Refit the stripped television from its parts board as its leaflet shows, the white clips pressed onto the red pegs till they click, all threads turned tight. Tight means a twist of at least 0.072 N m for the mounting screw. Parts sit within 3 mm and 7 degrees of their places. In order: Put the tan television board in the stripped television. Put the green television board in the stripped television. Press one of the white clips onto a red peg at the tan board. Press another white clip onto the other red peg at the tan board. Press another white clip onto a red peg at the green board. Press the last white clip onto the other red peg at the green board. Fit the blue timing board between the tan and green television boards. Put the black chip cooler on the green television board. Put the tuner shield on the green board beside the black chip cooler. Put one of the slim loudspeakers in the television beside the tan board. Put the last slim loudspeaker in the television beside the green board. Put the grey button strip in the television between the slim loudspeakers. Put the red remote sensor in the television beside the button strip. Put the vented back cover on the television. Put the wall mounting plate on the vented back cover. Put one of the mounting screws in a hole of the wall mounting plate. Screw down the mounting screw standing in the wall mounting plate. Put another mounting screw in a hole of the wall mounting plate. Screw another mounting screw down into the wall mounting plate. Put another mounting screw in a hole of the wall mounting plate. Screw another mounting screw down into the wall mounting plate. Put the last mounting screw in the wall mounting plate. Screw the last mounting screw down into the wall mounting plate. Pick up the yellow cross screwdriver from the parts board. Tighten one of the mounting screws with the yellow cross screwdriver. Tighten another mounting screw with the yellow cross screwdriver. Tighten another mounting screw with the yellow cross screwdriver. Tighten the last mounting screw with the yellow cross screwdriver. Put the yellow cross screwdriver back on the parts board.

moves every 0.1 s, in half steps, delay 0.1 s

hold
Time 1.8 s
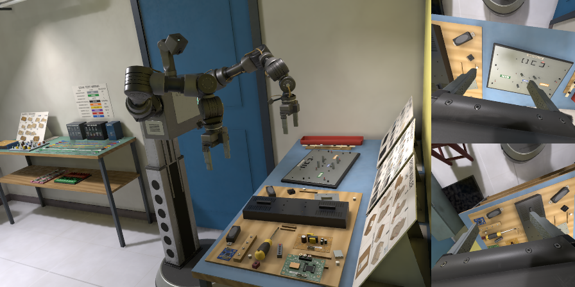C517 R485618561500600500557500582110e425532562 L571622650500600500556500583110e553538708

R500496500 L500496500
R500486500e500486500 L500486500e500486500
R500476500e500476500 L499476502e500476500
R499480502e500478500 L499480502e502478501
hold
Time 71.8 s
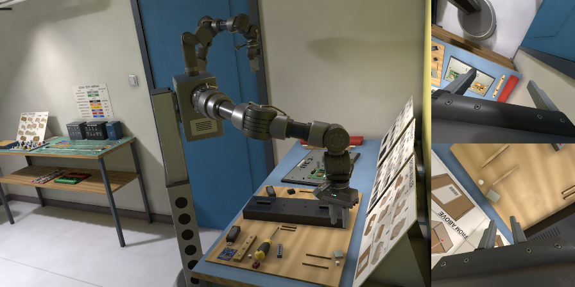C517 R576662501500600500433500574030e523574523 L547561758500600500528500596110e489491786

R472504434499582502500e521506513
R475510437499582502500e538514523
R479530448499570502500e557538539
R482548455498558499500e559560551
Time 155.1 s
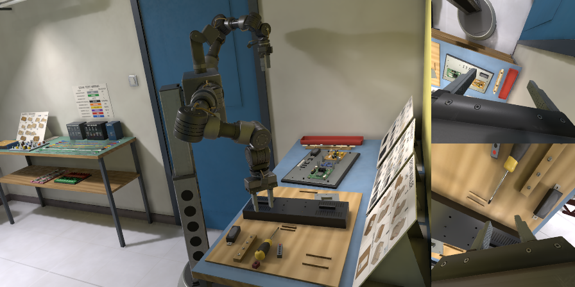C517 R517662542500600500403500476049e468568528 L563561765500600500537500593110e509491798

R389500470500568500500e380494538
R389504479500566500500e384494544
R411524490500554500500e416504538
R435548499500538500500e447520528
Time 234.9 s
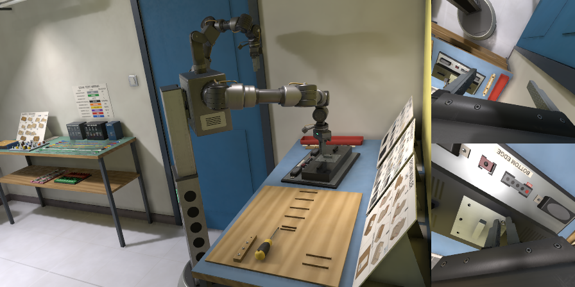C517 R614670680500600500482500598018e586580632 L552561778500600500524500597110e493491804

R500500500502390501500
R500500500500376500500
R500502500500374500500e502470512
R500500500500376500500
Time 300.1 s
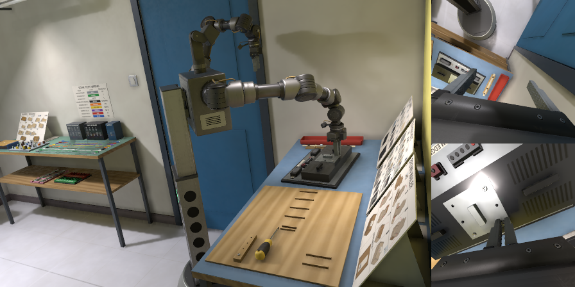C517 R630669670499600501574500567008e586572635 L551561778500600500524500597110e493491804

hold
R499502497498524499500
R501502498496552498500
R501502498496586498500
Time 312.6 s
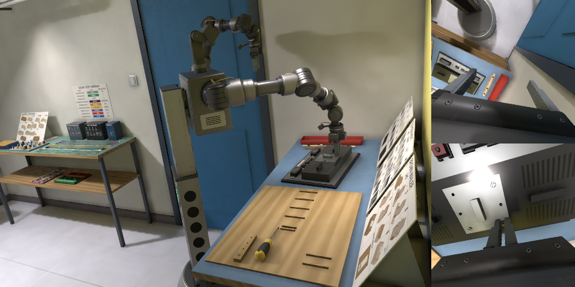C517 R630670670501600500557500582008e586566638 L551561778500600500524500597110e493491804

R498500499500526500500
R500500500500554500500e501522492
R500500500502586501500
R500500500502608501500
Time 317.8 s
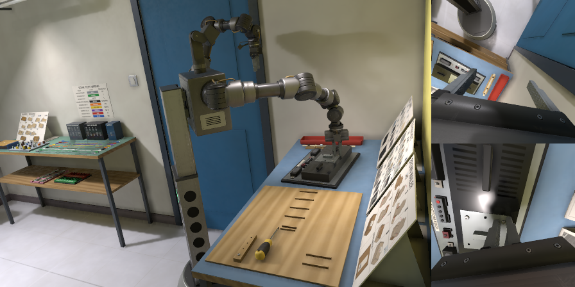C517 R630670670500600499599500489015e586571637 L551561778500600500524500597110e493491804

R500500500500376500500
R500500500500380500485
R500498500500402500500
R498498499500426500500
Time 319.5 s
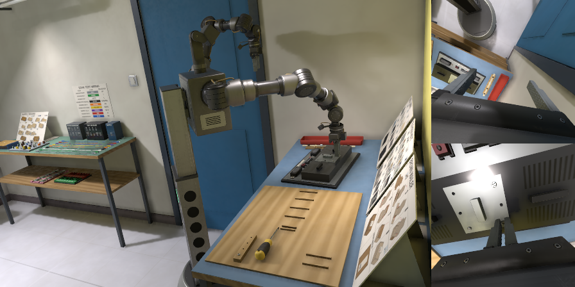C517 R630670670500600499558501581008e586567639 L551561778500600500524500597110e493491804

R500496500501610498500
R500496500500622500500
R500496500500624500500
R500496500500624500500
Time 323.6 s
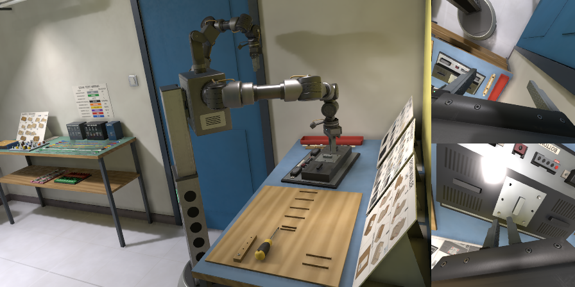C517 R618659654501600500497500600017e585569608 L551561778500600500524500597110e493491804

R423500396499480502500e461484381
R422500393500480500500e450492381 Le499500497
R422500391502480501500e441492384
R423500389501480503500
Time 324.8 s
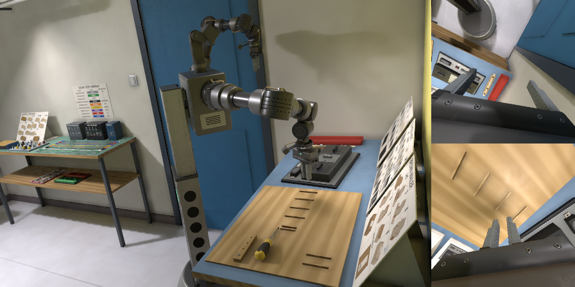C517 R570659588501600501456500590017e538566542 L551561778500600500524500597110e493491804

R417500399500480500500
R415500403500482500500e353520464
R412500404500480500500e357506474
R410502405500480500500e365480484
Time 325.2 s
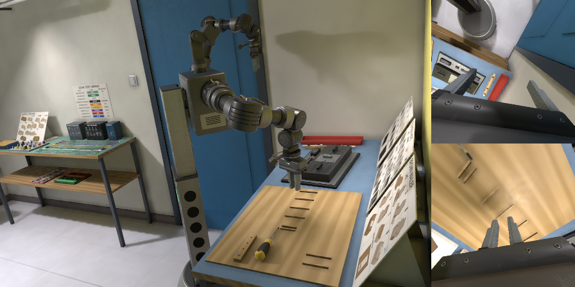C517 R555659570500600500444500583020e509569532 L551561778500600500524500597110e493491804

R410500401497480501500e378458496 Le501500503
R411498402497480501500
R412496404498478499500
R410500405500478500500
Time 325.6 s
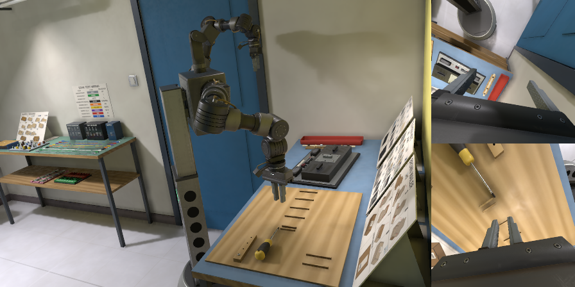C517 R534659547500600500432500573020e483564530 L551561778500600500524500597110e493491804

R410500405500480500500e411482521
R411500403500480500500e419484522
R410500405500480500500e430486522
R411500408498480499500
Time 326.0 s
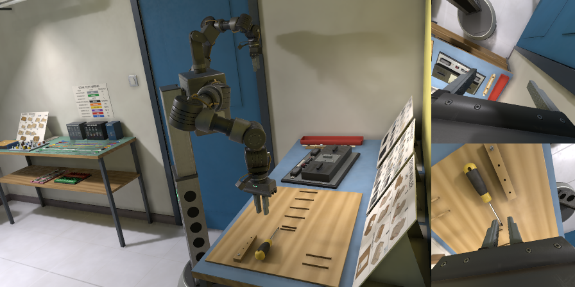C517 R515659527500600501422500562020e463559535 L551561778500600500524500597110e493491804

R413504409498480499500
R416512412498480499500
R436536431499484502500
R460560457499490502500
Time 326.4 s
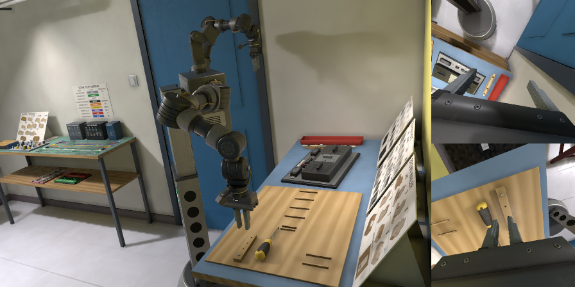C517 R497660509501600501414500551020e455557538 L551561778500600500524500597110e493491804

R485566479
R496554494e507540494
R502532501
R501514503
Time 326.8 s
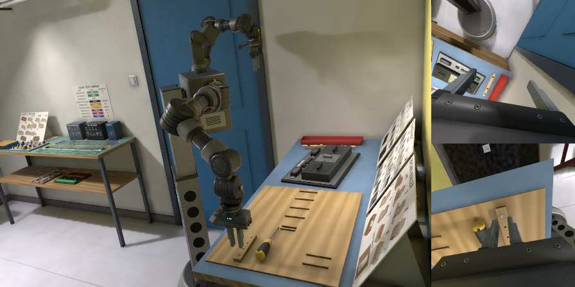C517 R491672503500600501412500547020e457564536 L551561778500600500524500597110e493491804

R499504502
hold
hold
hold
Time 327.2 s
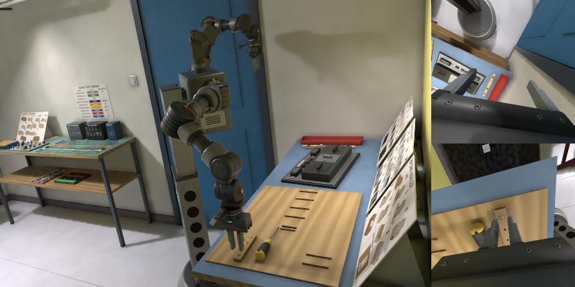C517 R491674503500600500412500547020e458565536 L551561778500600500524500597110e493491805

hold
hold
R501512498500500500497
R504524495
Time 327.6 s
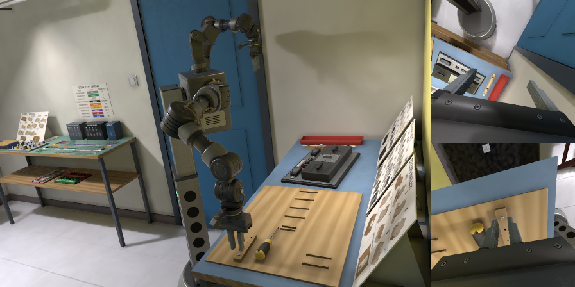C517 R491674503500600500412500547020e458565536 L551561778500600500524500597110e493491805

R504526495
R501522498
R500512500
hold
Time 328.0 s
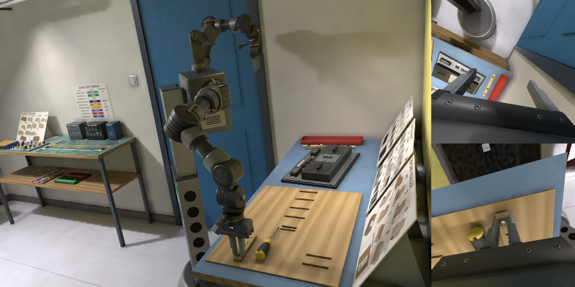C517 R492680502500600501412500547017e460569536 L551561778500600500524500597110e493491805

hold
R500500500498500499483
hold
hold
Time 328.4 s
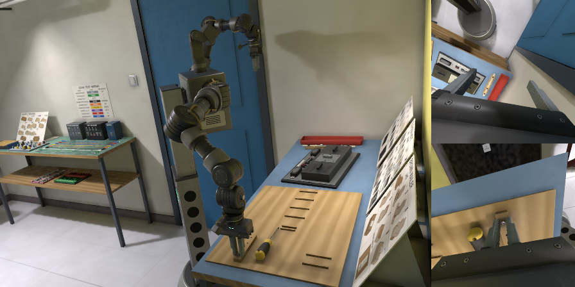C517 R492680502500600500412500547008e460569536 L551561778500600500524500597110e493491805

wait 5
R500502500
hold
hold
R500480500
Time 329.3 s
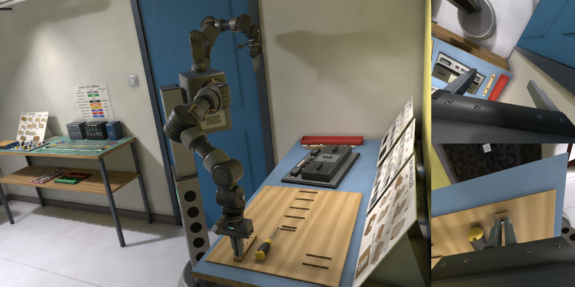C517 R492680502500600500412500547008e460569536 L551561778500600500524500597110e493491805

R502450501
R506414507500494500500
R515396521502484501500e480428511
R542414550502456501500e492440508
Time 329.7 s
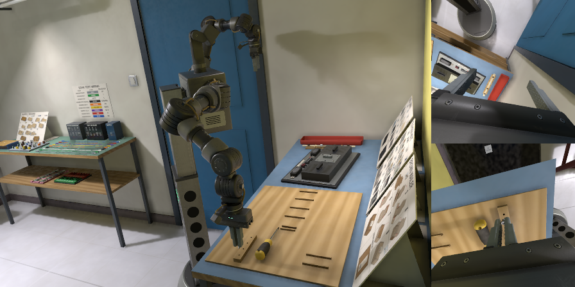C517 R493667503500600499410500544008e457562537 L551561778500600500524500597110e493491804

R569452579502432501500
R585482597500416500500
R586498599502412501500
R586502599502412501500e555500482
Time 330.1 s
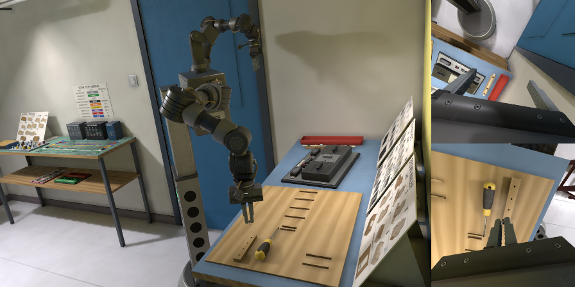C517 R507658519500600499400500497008e459552537 L551561778500600500524500597110e493491804

R586500599503412499500e562510481
R587498598501414498500e573514481
R587500598500414500500e593516481
R588502596500414500500e602524485
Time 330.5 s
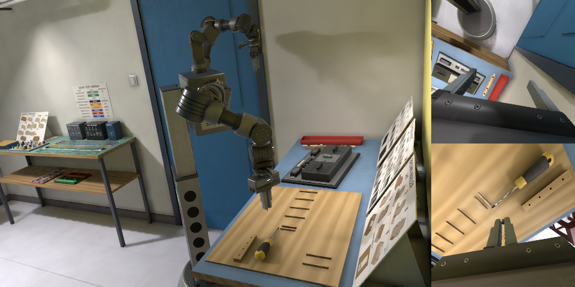C517 R523658537500600500417500444008e473553533 L551561778500600500524500597110e493491804

R592500595502412501500e607534489
R592500591502414501500e614540496
R594500590500414500500
R592500591500414500500
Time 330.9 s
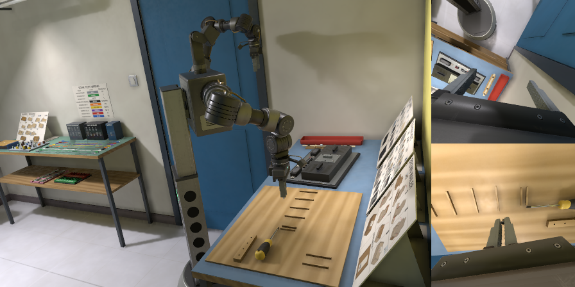C517 R544658558500600500473500404008e495560530 L551561778500600500524500597110e493492804

R586502595500414500500
R581500602501412498500
R573500605500414500500
R563500612500414500500e623532554
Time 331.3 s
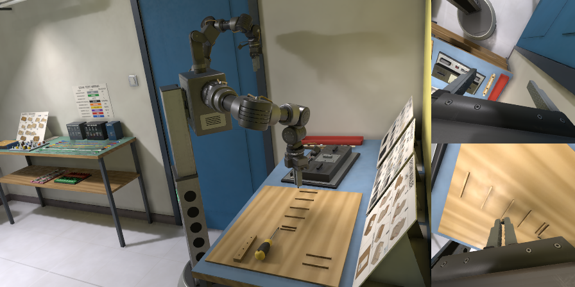C517 R562658578500600500535500406008e521569535 L551561778500600500524500597110e493491804

R559498618500412500500e626514566
R554498618501414498500e623492578
R553498620500414500500e624472592
R552500618500414500500e619456605
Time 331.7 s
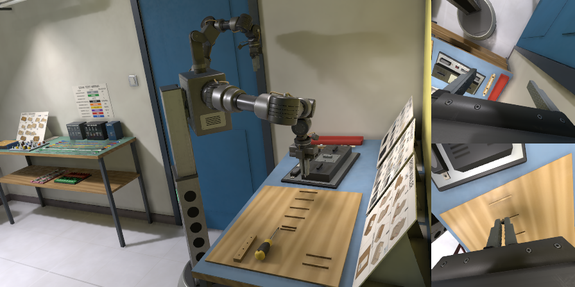C517 R574658602500600500583500445008e547572548 L551561778500600500524500597110e493491804

R554498618500412500500e607458613
R554498618500414500500e591472613
R554500618502414501500e576488613
R556500619503412499500
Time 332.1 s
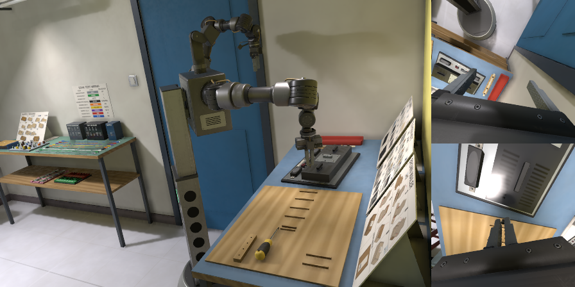C517 R585658627499600499600501504008e570565571 L551561778500600500524500597110e493491804

R556500619501412498500
R555500617501414498500
R554502614500416500500
R548516603500424500500
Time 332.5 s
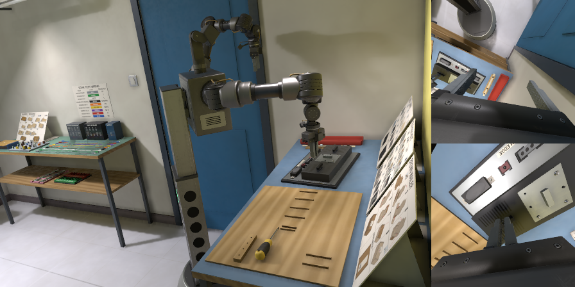C517 R597658651500600500579500562008e582564595 L551561778500600500524500597110e493491804

R537532581501440498500
R521534544501466498500
R507526514
R500516496
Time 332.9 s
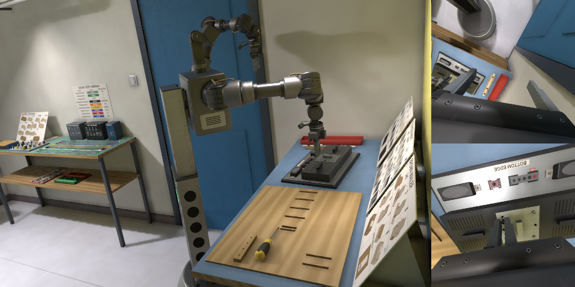C517 R604664665500600499552501585008e586566614 L551561779500600500524500597110e493491804

R498508495
hold
hold
hold
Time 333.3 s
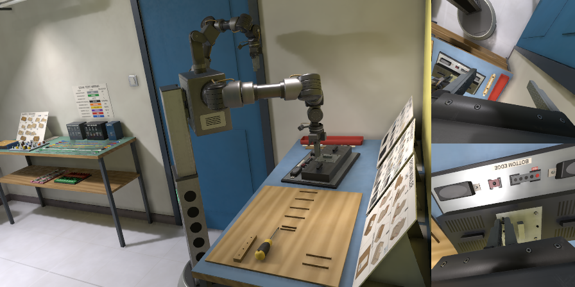C517 R604666665500600500552500585008e586568614 L551561778500600500524500597110e493491804

hold
hold
hold
hold
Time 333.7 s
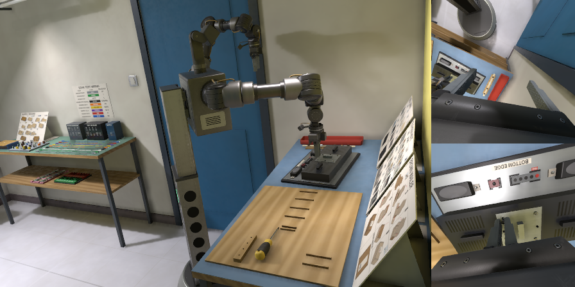C517 R604666665500600499552500585008e586568614 L551561778500600500524500597110e493491804

R500502500502500501500
R500504500
R498508499501500503500
R498508499
R498508499
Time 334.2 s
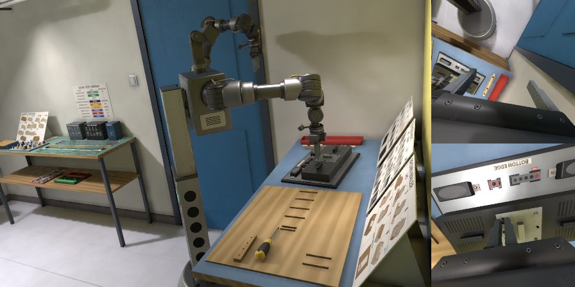C517 R604666665499600500552500585008e586569614 L551561778500600500524500597110e493491804

R500508500
R500508500
R500508500
R501506498
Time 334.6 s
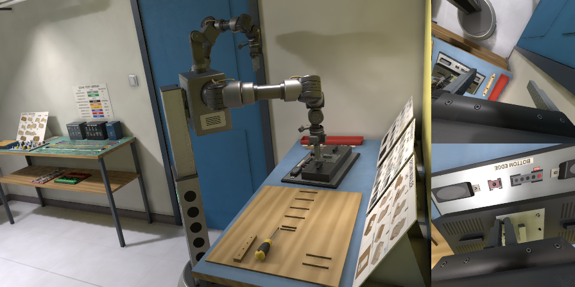C517 R604668665499600500552500585008e586570614 L551561778500600500524500597110e493491804

R501508498
R500506500
R500500500
hold
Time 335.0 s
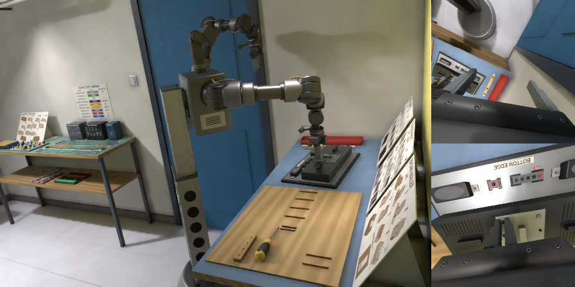C517 R604669665499600500552500585008e586571614 L551561778500600500524500597110e493491804

hold
hold
hold
hold
R500500500501524498500
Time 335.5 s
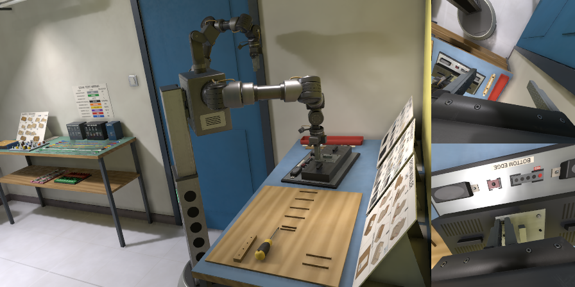C517 R604669665499600500552500585008e586570615 L551561778500600500524500597110e493491804

R500502500499552497500
R500502500498584499500
R500502500500608500500
R500502500500620500500
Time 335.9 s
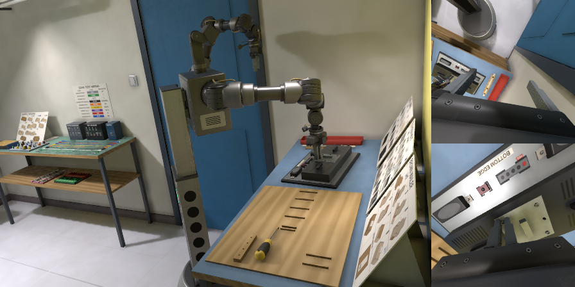C517 R604669665500600500583500555008e586573614 L551561778500600500524500597110e493491804

R500502500500622500500e498516495
R500502500500622500500e500504500
R500502500500622500500
R498502499500622500500e500500500
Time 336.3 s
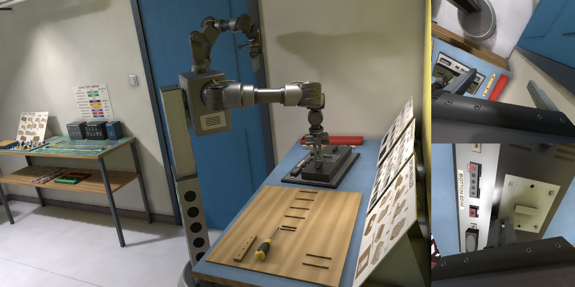C517 R604669665500600500596500472008e586576613 L551561778500600500524500597110e493492804

R498502499500624500500
R498502499500624500500e501494503
R498502499499622502500
R498502499499624502500e499500502
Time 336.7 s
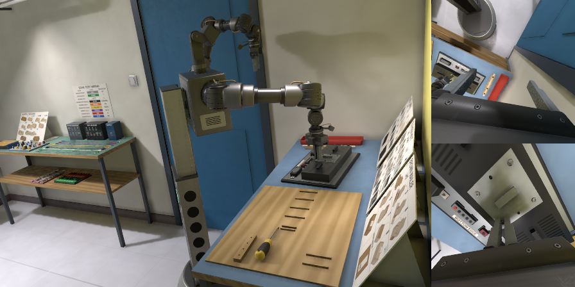C517 R604669665500600500540500408008e586576613 L551561778500600500524500597110e493492804

R498502499500622500500e500500500
R497502501500622500500e500500500
R497502501500624500500e500502500
R497502501502622501500e500504500
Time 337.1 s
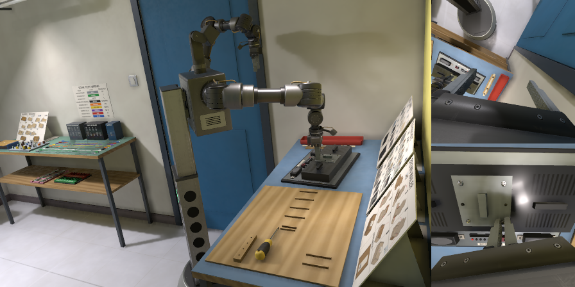C517 R604669665500600500455500411008e586576613 L551561778500600500524500597110e493492804

R497502501502622501500e500502500
R499500502502622501500
R499500502499622502500e500500504
R499500502501624503500e501498503
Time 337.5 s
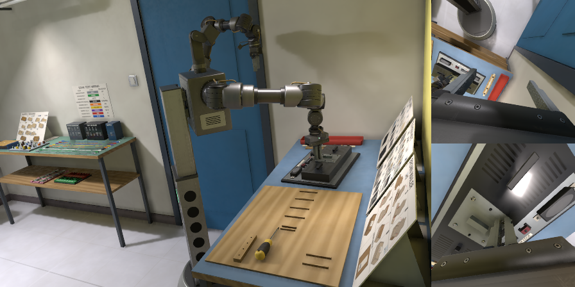C517 R604669665501600500403501477008e585577612 L551561778500600500524500597110e493491804

R499500502500624500500e501494503
R499500502500622500500
R499500502500624500500e500496500
R499500502502624501500
